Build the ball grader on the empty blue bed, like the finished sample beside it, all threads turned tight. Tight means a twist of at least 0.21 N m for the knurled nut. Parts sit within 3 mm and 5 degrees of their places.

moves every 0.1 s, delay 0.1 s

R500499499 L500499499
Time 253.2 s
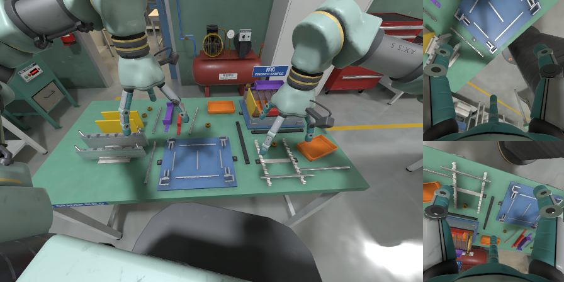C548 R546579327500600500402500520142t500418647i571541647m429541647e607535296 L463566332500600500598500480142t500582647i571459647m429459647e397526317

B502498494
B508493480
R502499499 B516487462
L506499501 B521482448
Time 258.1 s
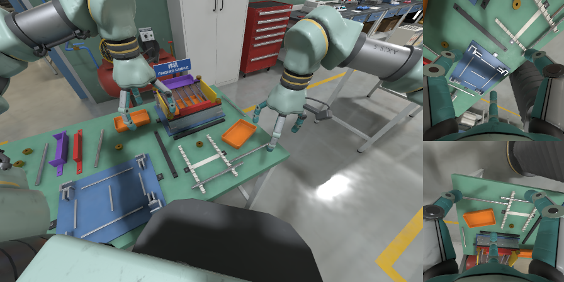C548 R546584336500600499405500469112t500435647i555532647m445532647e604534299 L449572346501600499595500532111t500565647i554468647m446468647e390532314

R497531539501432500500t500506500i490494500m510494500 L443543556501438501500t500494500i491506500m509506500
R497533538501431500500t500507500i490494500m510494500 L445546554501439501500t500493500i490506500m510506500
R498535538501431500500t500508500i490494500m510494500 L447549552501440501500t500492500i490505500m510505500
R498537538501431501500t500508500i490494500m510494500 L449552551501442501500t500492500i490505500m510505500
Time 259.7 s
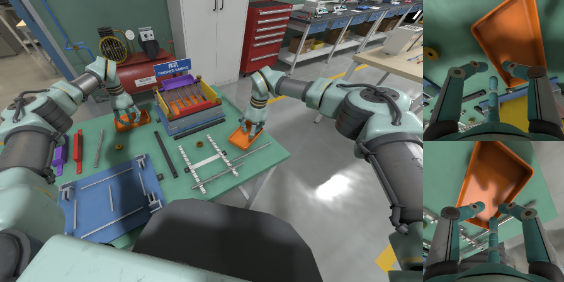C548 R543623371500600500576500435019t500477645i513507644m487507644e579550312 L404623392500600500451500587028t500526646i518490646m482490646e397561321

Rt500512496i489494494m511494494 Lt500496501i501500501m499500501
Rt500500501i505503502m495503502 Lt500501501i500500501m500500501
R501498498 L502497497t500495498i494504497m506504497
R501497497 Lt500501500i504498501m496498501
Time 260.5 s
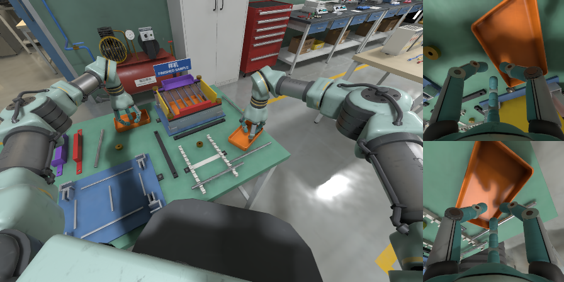C548 R543623371500600500576500435027t500478646i518511646m482511646e580550312 L404623392500600500451500587026t500521646i518489646m482490646e397561321

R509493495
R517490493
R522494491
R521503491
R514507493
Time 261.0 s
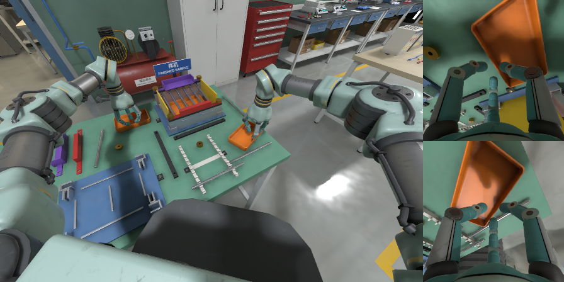C548 R548621369500600500576500435027t500478646i518511646m482511646e586548310 L405623392500600500451500587027t500522646i518489647m482489647e397561321

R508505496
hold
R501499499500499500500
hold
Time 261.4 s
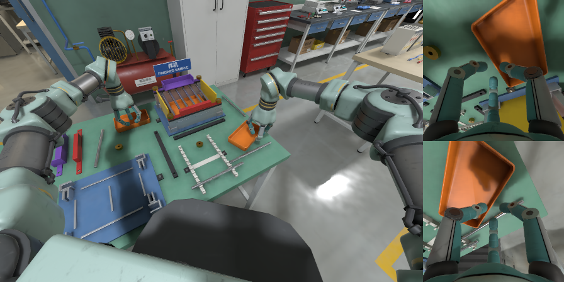C548 R550623368500600500576500435027t500478646i518511646m482511646e587549309 L404623392500600500451500587027t500522646i518489647m482489647e397561321

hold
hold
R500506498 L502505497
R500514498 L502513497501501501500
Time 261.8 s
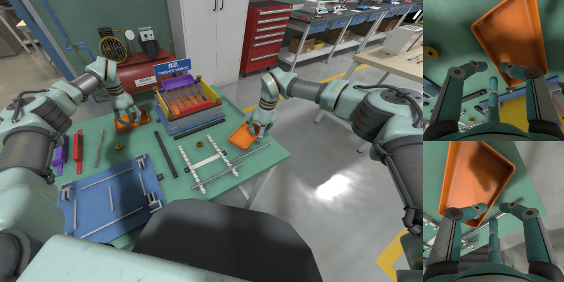C548 R550623369500600500577500436027t500478646i518511646m482511646e587549309 L404623392500600500451500587027t500522646i518489647m482489647e397561321

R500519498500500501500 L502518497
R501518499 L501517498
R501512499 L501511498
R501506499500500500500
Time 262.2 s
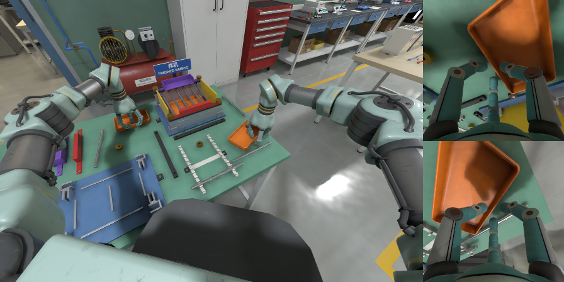C548 R550629368499600500576500436027t500478646i518511646m482511646e587553309 L405629392500600500452500588027t500522646i518489647m482489647e397564321

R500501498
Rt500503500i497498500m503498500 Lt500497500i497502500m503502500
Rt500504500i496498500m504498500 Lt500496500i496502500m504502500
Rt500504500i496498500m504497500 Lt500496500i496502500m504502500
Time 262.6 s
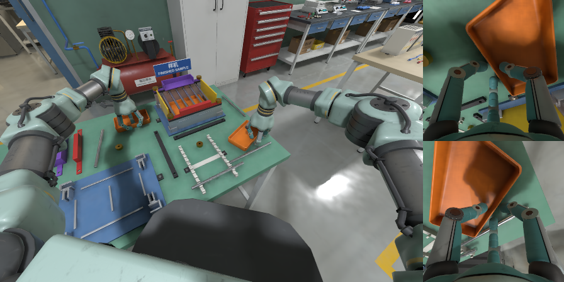C548 R550630369500600500576500436022t500481646i516510647m483510647e586554310 L405630392500600501452499588022t500519646i517490647m484491647e397565321

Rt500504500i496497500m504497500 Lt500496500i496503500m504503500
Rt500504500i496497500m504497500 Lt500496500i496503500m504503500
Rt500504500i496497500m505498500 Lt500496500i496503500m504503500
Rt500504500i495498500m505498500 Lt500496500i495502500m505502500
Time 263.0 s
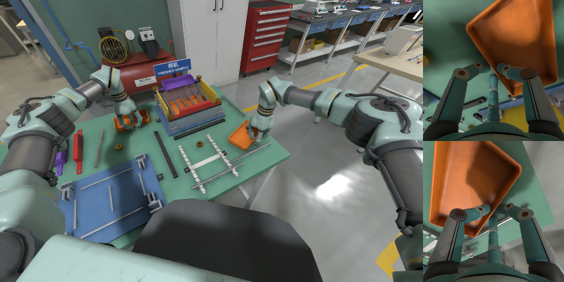C548 R550630369500600500576500436012t500486646i512507647m488507647e586554309 L405630392500600500452499588012t500514646i512494647m488494647e397565321

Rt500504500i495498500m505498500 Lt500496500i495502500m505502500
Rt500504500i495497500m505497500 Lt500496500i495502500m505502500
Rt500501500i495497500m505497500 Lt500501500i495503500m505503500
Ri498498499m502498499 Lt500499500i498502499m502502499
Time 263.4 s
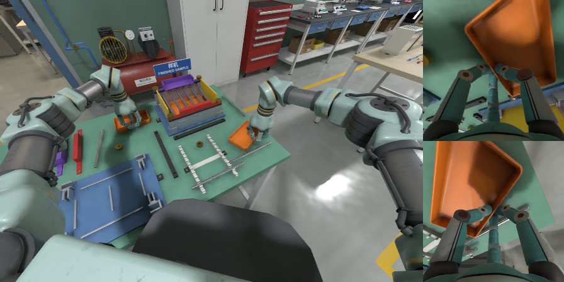C548 R550630369500600500576500436004t500488647i508505648m493505648e586554310 L405630392500600500452499588004t500512647i508495648m492495648e397565321

Rt500510495i488493492m511493492 Lt500490495i489508492m511507492
Rt500519489i479487483m521487483 Lt500481490i479513483m521513483
Rt500523485i473484476m527484476 Lt500477485i473516476m527516476
Rt500522486m526485477
L501498498t500478486i474515478m526515478
Ri474485478
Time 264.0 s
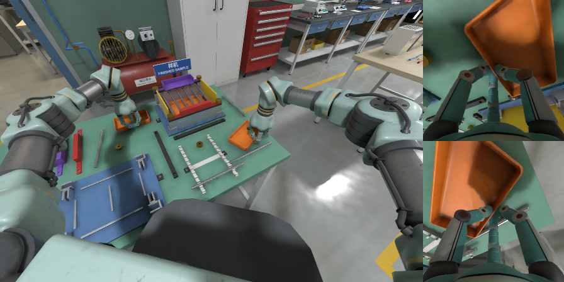C548 R550630368500600500576500436000t500490646i505503646m495503645e586554309 L405630392500600500452499588000t500510646i505496646m495496645e397565321

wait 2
R501483499 L501487498
R501467499 L501475498
R501456499 L501460499
R501456497 L501453498
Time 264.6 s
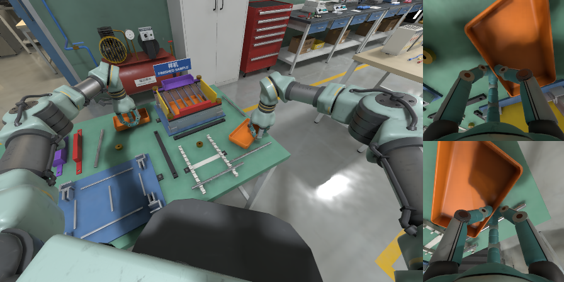C548 R550622369500600500576500435000t500490646i505503646m495503645e587549309 L405624391500600500452500588000t500510646i505496646m495496645e396562320

R500469497 L501455498
R501483498 L501463498
L501477499
L501488499
